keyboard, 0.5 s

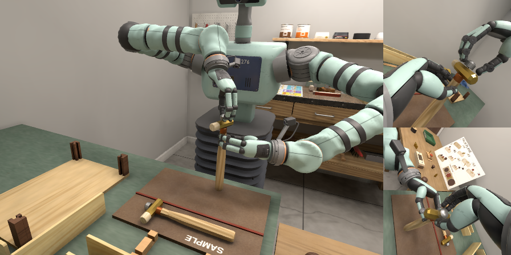R 89 168 553, -1 100 -3, 23 -3 -97, 27, tips 13 20 104, 20 59 106, 5 60 105. L 94 230 547, -76 1 65, 64 12 76, 10, tips 15 -29 104, 19 -53 105, 5 -51 106. Base. Camera 1260, 1 35 94, 100 -3 0

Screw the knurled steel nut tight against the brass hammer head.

R> a1 r1 s1 q58 l1 thumb -1 -1 0 middle 1 -1 0 L> x10
